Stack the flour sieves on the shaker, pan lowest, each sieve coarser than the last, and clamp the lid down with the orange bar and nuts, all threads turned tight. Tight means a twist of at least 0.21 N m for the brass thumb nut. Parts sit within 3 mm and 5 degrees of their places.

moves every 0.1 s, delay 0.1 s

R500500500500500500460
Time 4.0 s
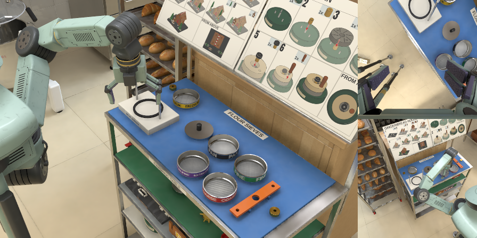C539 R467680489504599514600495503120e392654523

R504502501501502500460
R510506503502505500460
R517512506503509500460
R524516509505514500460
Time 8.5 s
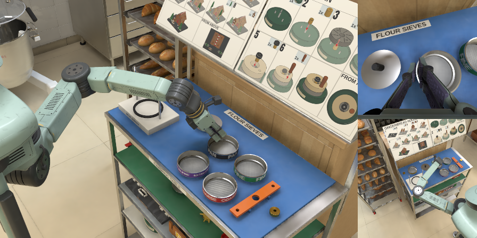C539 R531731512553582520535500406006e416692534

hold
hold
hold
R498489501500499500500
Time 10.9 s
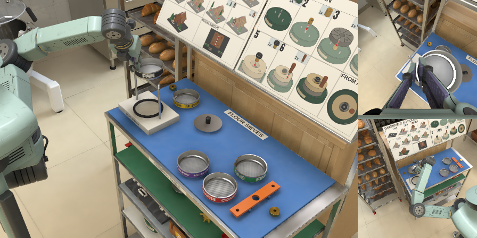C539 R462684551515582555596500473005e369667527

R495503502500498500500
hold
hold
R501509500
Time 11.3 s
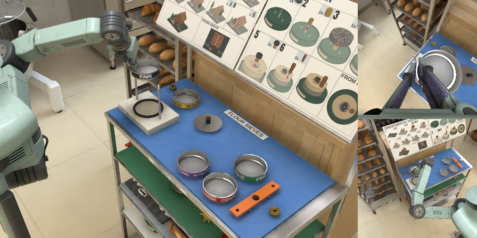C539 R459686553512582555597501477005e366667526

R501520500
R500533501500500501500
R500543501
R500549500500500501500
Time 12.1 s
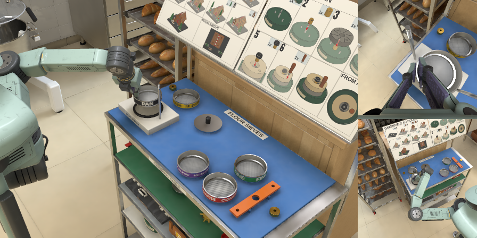C539 R459714553510582556597503477005e364679530

R500516499
R500510499
R500509500
hold
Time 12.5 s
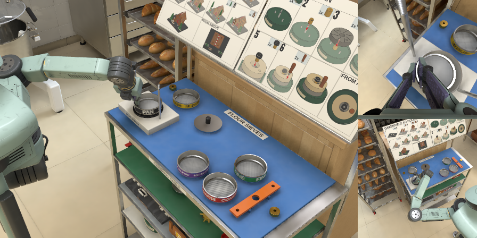C539 R459723553510582556597504477005e364683531

R500501500
hold
hold
R500500500500500500522
hold
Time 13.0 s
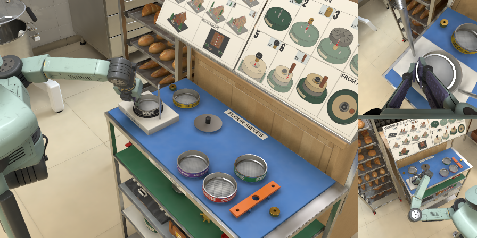C539 R459724553510582556597503477006e364684531

hold
hold
hold
hold
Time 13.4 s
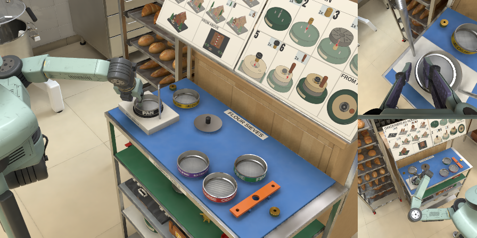C539 R459724553510582556597504477028e364684531

R500495499
R499487496
R500480489500504500500
R504477479500509500500
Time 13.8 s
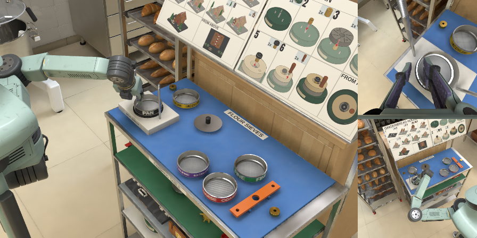C539 R459721552510582556597503477028e364683531

R508481471500513500500
R512488466499516500500
R515495464499517500500
R519499462499518500500
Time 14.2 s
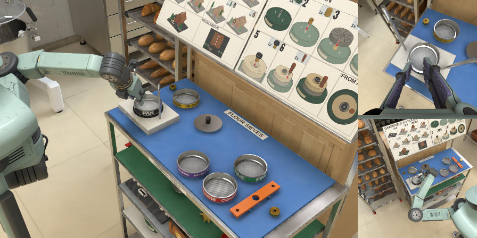C539 R462714541520582553592503461028e363680530

R523502460499519500500
R527503461499518500500
R530505462498518500500
R532506462498518500500
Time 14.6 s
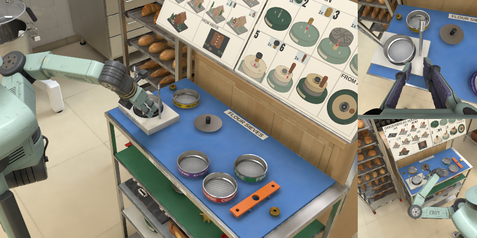C539 R473714523534583544577503436028e369680532

R534506463499518499500e532507507
R534506465499518499500
R534506466499518500500
R533506467499518500500
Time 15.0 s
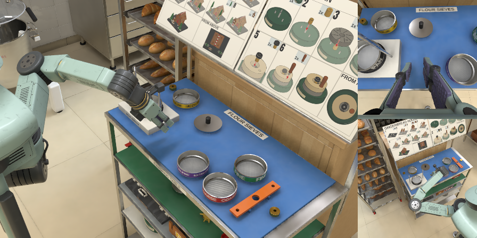C539 R485717510543583534560502420028e383682535

R531507470499517500500
R530508471499517500500
R524507476499515500500
R517505483499511499500
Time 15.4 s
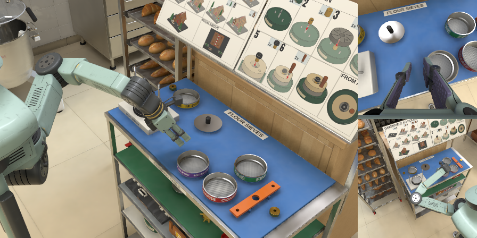C539 R499720497550584521538501407028e397684536

R510503490499507499500
R504501496
hold
hold
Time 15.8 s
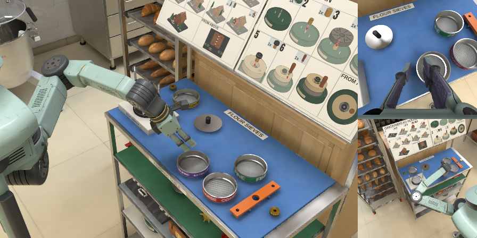C539 R504721492552584515527500404028e401686536

hold
R502507501
R503513501
R504518501
R504518501
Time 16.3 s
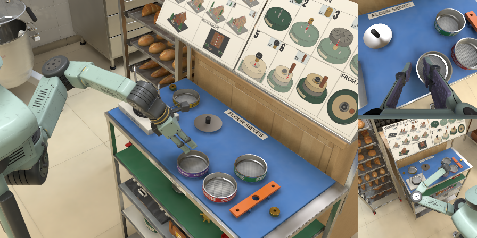C539 R505724492552584515527500404028e401687536

R504516501
R503513501
R502507501
hold
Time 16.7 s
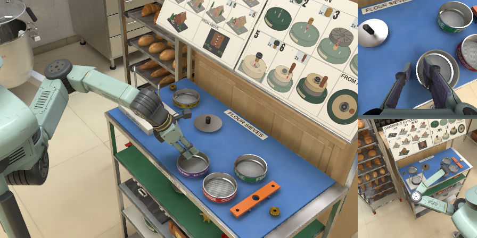C539 R506731492552584515527500404028e402690536

R500500500
R500500500500500500472
hold
hold
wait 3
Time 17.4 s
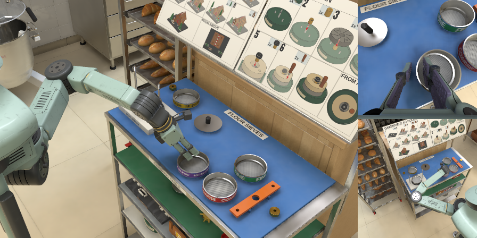C539 R507731493552584515527500404025e402691536

hold
hold
hold
hold
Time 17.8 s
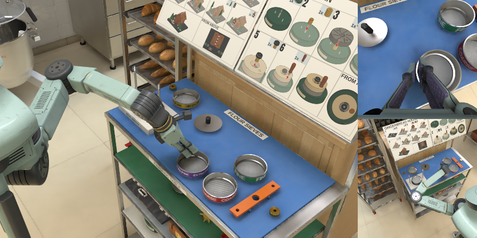C539 R507731493552584515527500404006e402691536

hold
hold
R499490501500499500500
R497478503500497500500
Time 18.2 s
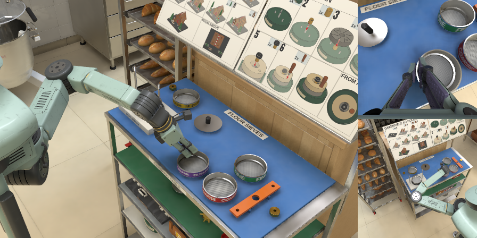C539 R507731493552584515527500404006e402691536

R491466511500492500500
R485458519500487500500
R480457524500484500500
R478457527500483500500
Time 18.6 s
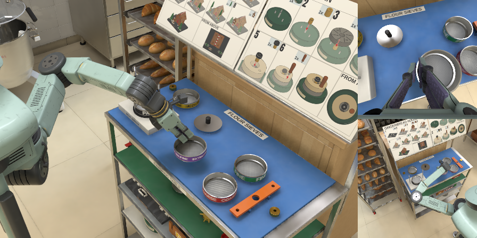C539 R503719497550584520537500407005e399684535

R477460529500484500500e482481495
R476461530500484500500
R474462532500483500500
R473463533500483501500
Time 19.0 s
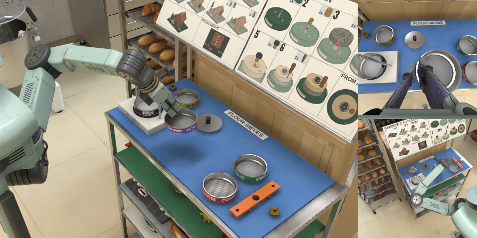C539 R493702508544584532558500418005e391675533

R473465534500484500500
R473468535500484500500
R471472537500483500500
R470477539500482500500e481491493
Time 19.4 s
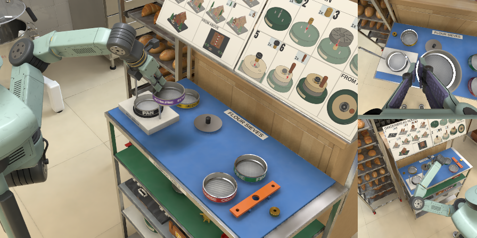C539 R480685524534584542577500437005e382668530

R469485542501482500500e480496495
R469495543501482500500
R470506542500481500500
R473513538500482500500
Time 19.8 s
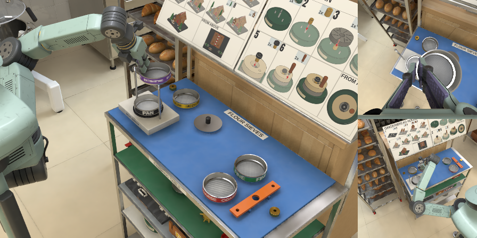C539 R467680542522584549591500459005e373665527

R480514528501487500500
R486511519500491500500
R493506510500495500500
R498502503
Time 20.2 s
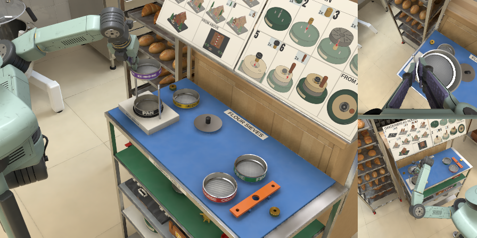C539 R459686553513584552597500476005e367667526

hold
hold
R500510500500500500500
R501523500
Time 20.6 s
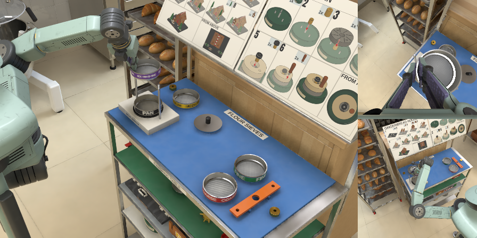C539 R458686553512584553597500477005e367667526

R501539500500500501500
R500548500500500501500e495523507
R500551500e495525507
R500546500500500501500e496522506
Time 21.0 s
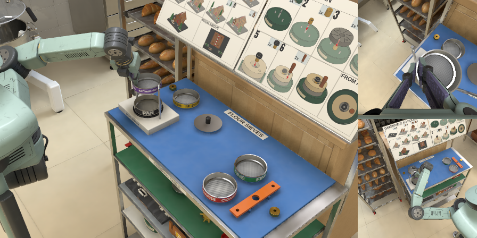C539 R459704553511584553597502477005e365673528

R500534499
R500523499
R500513500
R499510500
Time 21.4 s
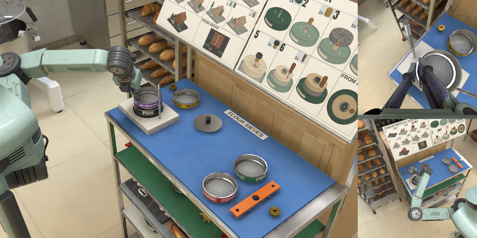C539 R459717553510584553597503477005e364680530

hold
R500502499
hold
R500500500
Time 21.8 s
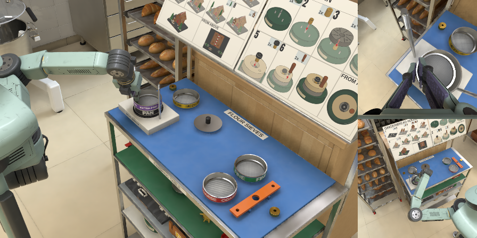C539 R459719553510584553597503477005e364682531

R500500500500500500522
hold
hold
hold
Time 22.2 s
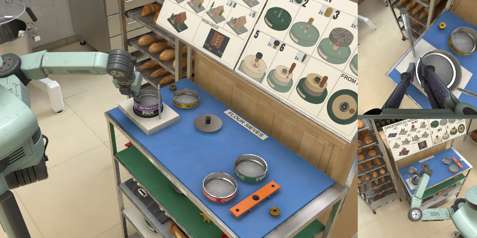C539 R459719553510584553597503477012e364682531

hold
hold
R500499500
R500490497
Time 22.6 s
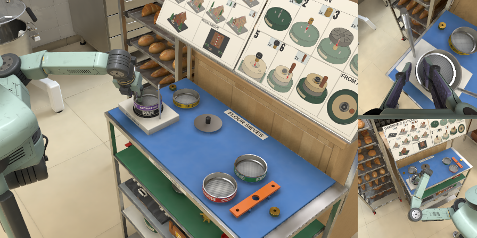C539 R459719553510584553597503477028e364682531

R500481492500502500500
R504477480500507500500
R510478467500512499500
R518485458501515499500
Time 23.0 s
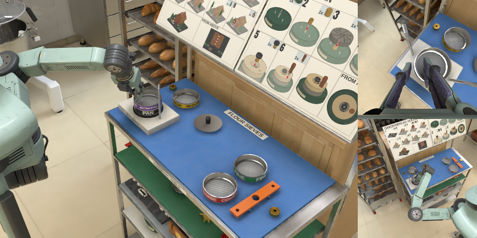C539 R459713549513584553596503473028e364679530

R525492455501517500500
R531499456500518500500
R536502459499517500500
R540504464500515499500
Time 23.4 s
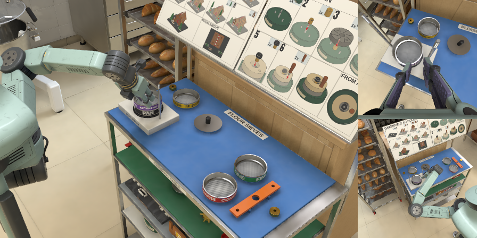C539 R471709529527583548586502448028e371676531

R544505467500515499500e541502507
R545506471500515499500
R547507472499515499500
R548507474500514499500
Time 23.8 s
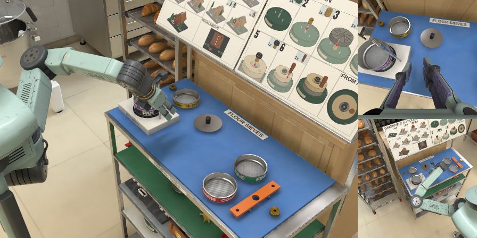C539 R487710517536583542574502433028e387676534

R549507475500514499500
R548507476500514499500
R549507477500515499500
R549507477500515499500
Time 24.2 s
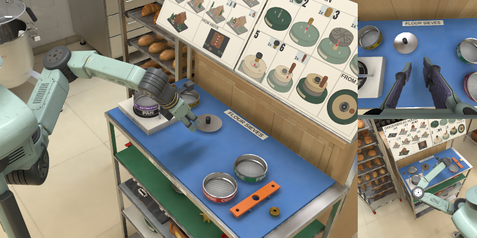C539 R508713506544583534559502420028e405677533

R548508478500514498500
R550509478500515498500
R550509479500516499500
R549510479500516499500
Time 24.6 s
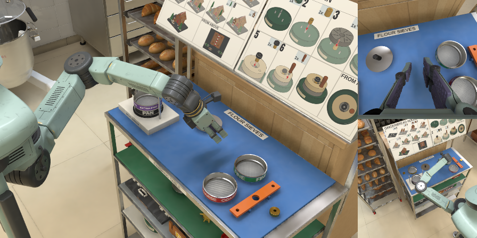C539 R531717496552583522538501408028e422680530

R544509481500514498500
R534508485499512498500
R524505490499509499500
R513503496500504499500
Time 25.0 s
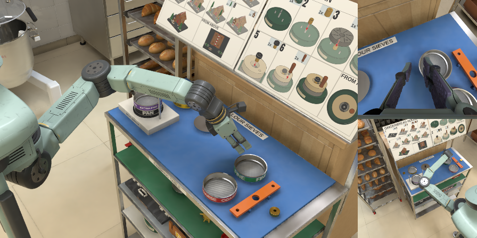C539 R547720488555582512521500402028e435684525

hold
hold
hold
hold
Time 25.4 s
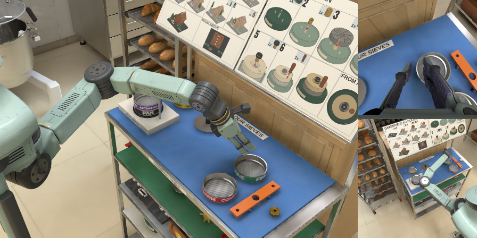C539 R550721487556582510518500402028e437685524

R501506501
R503513501
R505518501
R505518500
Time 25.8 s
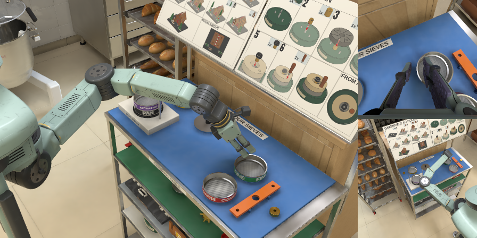C539 R551725488556582510518500402028e438687524

R504517500
R503514500
R502507501
R501502500
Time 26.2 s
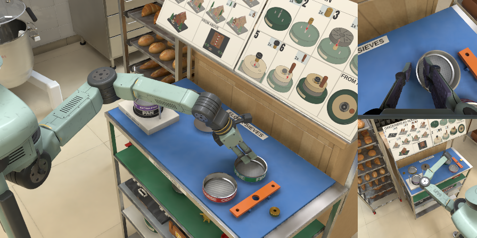C539 R553731488556582510518500402028e439690524

hold
R500500500500501500472
hold
R500500500500500500500
hold
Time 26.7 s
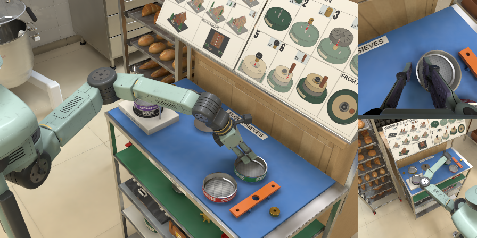C539 R553731488556582510517500401022e439691524

hold
hold
hold
hold
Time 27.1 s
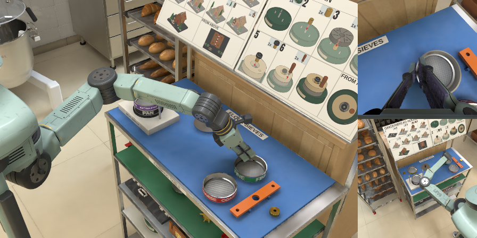C539 R553731488556582510517500401005e439691524

hold
hold
R498489501500499500500
R494477504500497500500
R483467511500492500500
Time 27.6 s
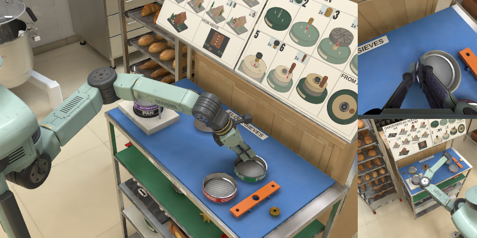C539 R552730488556582511518500402005e439690524

R472464519500488500500
R465464524500485500500e475480508
R462465527500484500500
R461469528499485501500
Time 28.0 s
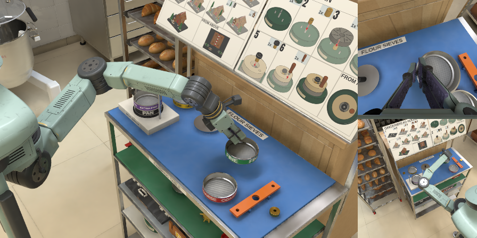C539 R542716495555581519533501406005e431681526

R461470529499485501500
R459471530500485500500
R459472529500486500500
R458472531500485501500
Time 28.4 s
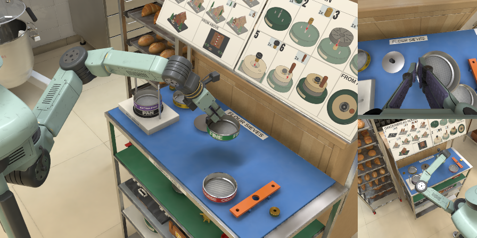C539 R525703506549582530552500415005e417674529

R458473532500485501500
R458475531500486500500
R458476531500486500500e468492501
R457477531500485501500
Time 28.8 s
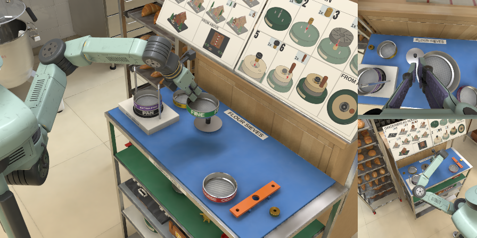C539 R507692519542582540568500427005e402668530

R456478532500485501500
R456481533500485500500
R455485533500485500500
R453491534500484500500
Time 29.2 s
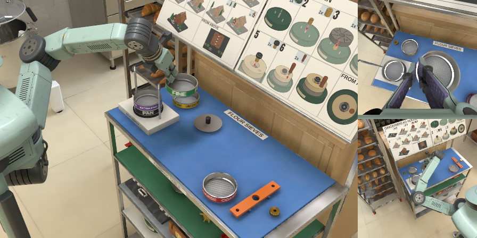C539 R489683532533582547582500443005e389665529

R452497534500484500500
R455506532500484500500e469508498
R457512530500484501500
R467513523500487501500
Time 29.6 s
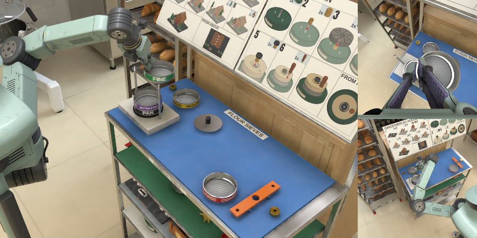C539 R469681546521582553593500463005e374666528

R477510515500491500500
R489506507500495500500
R496502503
hold
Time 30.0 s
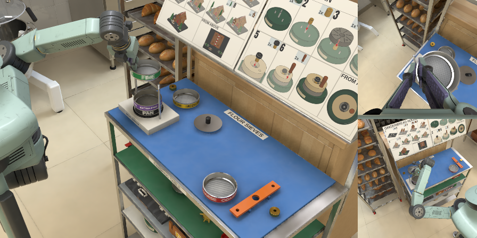C539 R459686553513582556597500476005e366668527

hold
R500509500500500499500
R500520500500500498500
R500534501500500498500
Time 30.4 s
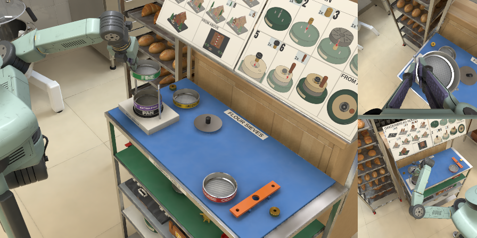C539 R459686553513582556597501477005e366669527

R500541501500500498500
R500543501500500497500
R500538500
R500526499
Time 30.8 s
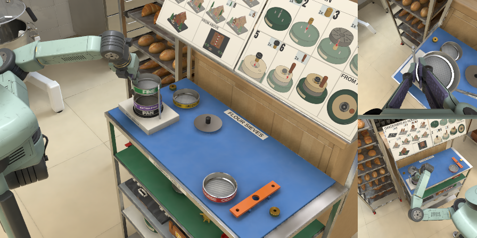C539 R459703554515581556597497477005e362677529

R500516499
R500511500
R500508500
R500505500
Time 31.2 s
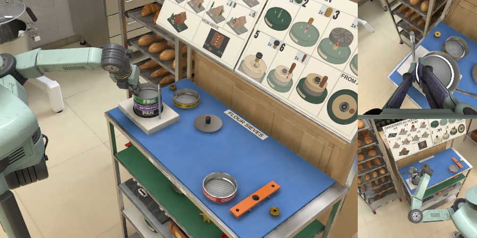C539 R459712553516581556597497477005e361681529

hold
hold
R500500500500500500522
hold
